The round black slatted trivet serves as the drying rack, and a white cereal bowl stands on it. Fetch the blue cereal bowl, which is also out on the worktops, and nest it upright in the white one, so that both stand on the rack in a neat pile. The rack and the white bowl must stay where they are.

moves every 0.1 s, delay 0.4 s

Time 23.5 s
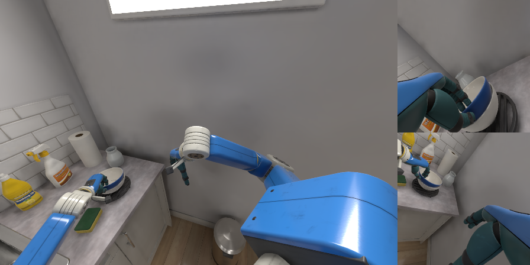C532 R476599341500600500445500584096t515488623i521606624m504606625e562590333 L380639353486592538533540415011t516467623i522441625m505440625e395613230 E467531

L500499499i500499500
hold
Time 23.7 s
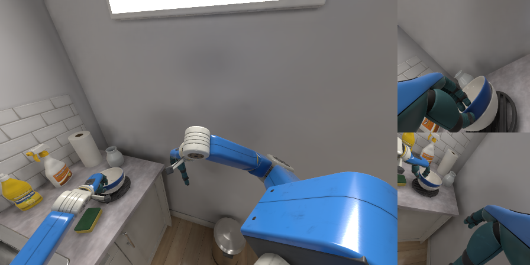C532 R476599341500600500445500584096t515488623i521606624m504606625e562590333 L380638353486592536533539414014t515468624i521439625m505439625e395612231 E467531

L500500499t500495500i500505500m500505500
L500501499t500495500i500504500
L500502499t500495500i500505500m500506500
L501501499t500496500i500505500m500506500
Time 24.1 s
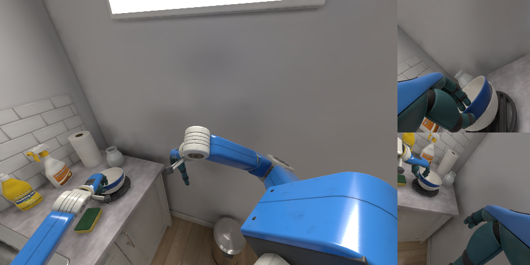C531 R476599341500600500445500584096t515488623i521606624m504606625e562590333 L380638353486592537533539414015t515469624i521438625m505438626e395612231 E467531

Lt500496500i500505500m500506500
Lt500496500i500506500m500500499
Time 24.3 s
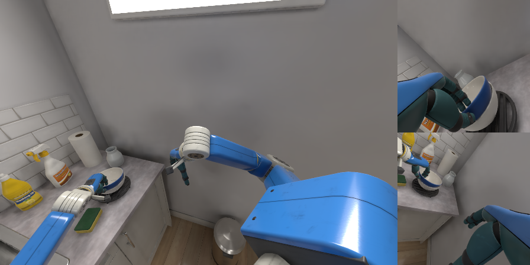C532 R476599341500600500445500584096t515488623i521606624m504606625e562590333 L380639353486592537533539414011t515466624i521440626m505441626e395612231 E467531

L500499498t501494498i499505498m500504498
Lt502479491i498514493m500509495
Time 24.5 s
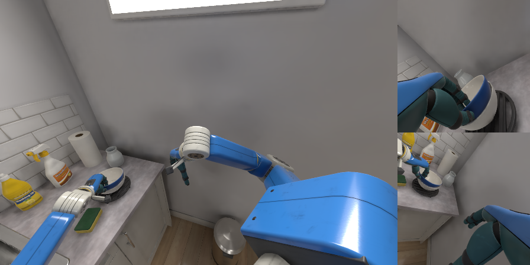C531 R476599341500600500445500584096t515488623i521606624m504606625e562590333 L380639353486592537533539414005t515464624i521443625m505444626e395612231 E467531

L499500499502500500500t504466482i498522488m500514493
L499502499504500501500t505463478i498525486m501515492
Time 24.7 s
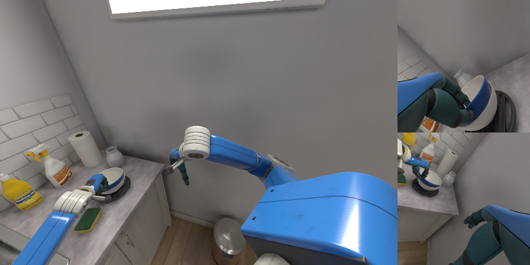C532 R476599341500600500445500584096t515488623i521606624m504606625e562590333 L380639353486592537533539414002t515462625i522445626m505446627e395612231 E467531

L499504500507499502500
L499506500509499503500t506464479m504515492
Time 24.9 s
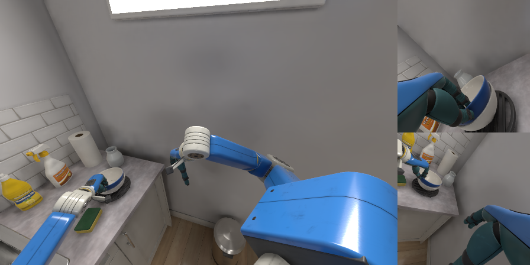C532 R476599341500600500445500584096t515488623i521606624m504606625e562590333 L380640353486592537533539414000t515461624i521446626m504446626e395612231 E467531

L498506500508499503500
L498504500507500503500
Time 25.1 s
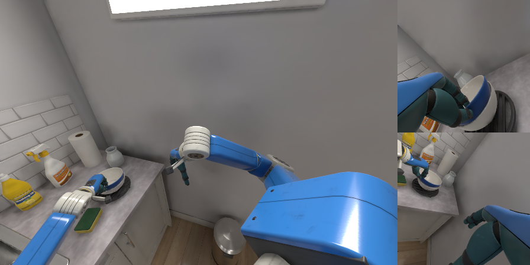C532 R476599341500600500445500584096t515488623i521606624m504606625e562590333 L380640353486591538533540415000t515460624i520447625m502447625e395613231 E467531

L500502500504500502500
L501500499502500501500
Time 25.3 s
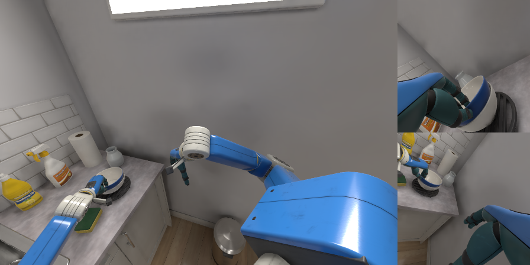C531 R476599341500600500445500584096t515488623i521606624m504606625e562590333 L380641354484589542532545417000t515460623i521447625m501447625e396614230 E467531

hold
hold
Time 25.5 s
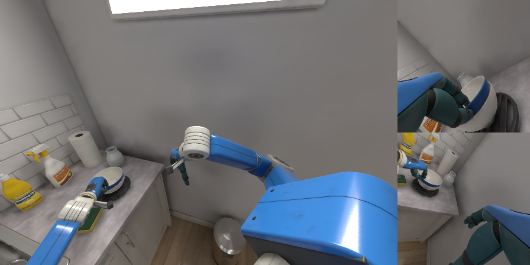C531 R476599341500600500445500584096t515488623i521606624m504606625e562590333 L379643354482587547532550419000t515460623i521447625m504447625e399617228 E467531

L500499499t503472486i498519490m501512494
L500498499t501490496i499507497m500504498
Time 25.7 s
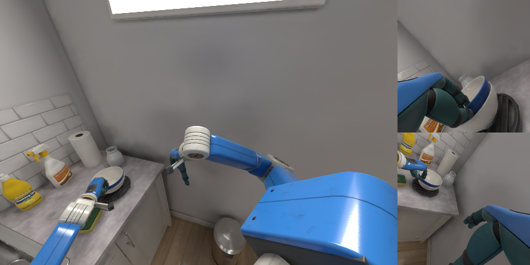C531 R476599341500600500445500584096t515488623i521606624m504606625e562590333 L379643354481585549531553421000t515459623i521447625m504447625e400618228 E467531

Lt500501500i500499500m500499500
Lt500503500i499497500m499497500
L500497499t500504500i500495500m500495500
L500496499t500517500i500483499m500481500
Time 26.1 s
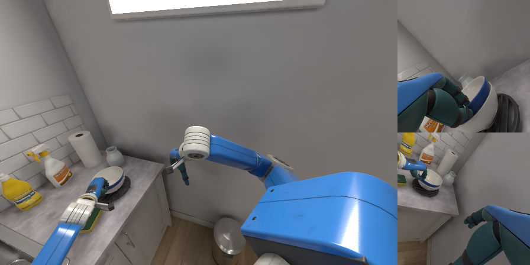C531 R476599341500600500445500584096t515488623i521606624m504606625e562590333 L379643354481585549531553421000t516460623i522447625m505447626e401618228 E467531

L500490497t500529500i500475500m500478499
L501483495t500531500i500470500m500476500
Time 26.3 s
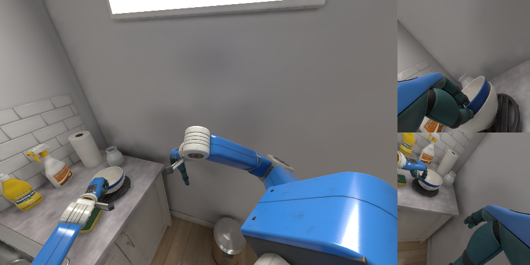C531 R476599341500600500445500584096t515488623i521606624m504606625e562590333 L379643354481585549531553421001t515461624i521445625m504445626e401618228 E467531

L503475491m500480499
L505471487t500510500i500490500m500487500
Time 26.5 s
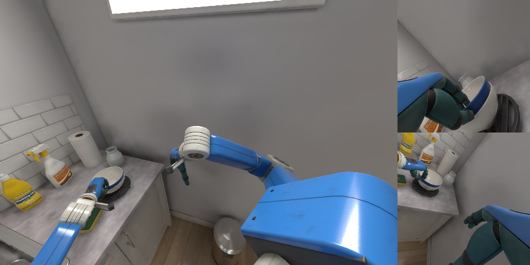C531 R476599341500600500445500584096t515488623i521606624m504606625e562590333 L379642354481585549531553421007t515464624i521442625m504442626e401618228 E467531

L508468479
L510468471e489499479
